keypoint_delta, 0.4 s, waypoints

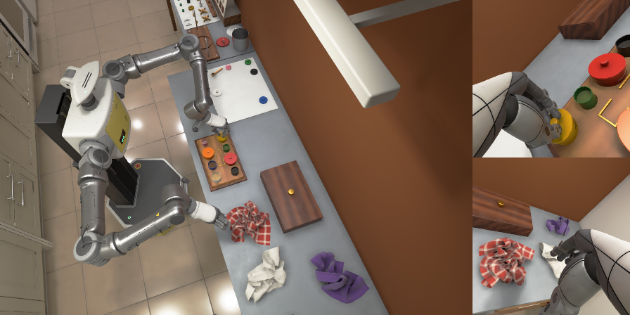R -144 1250 376, 0 100 0, 96 0 -27, 104, tips 9 -10 133, 25 112 135, 7 113 135, -11 113 131. L -128 1445 888, 3 100 1, -100 3 1, 6, tips 17 -40 133, 26 -63 135, 7 -62 135, -11 -47 60. Base. Camera 2366, -3 89 46, 100 3 0

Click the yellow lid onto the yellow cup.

R500500500 L500500500489500500511499499t499506500i499494500m500493500r500501500 B500500500
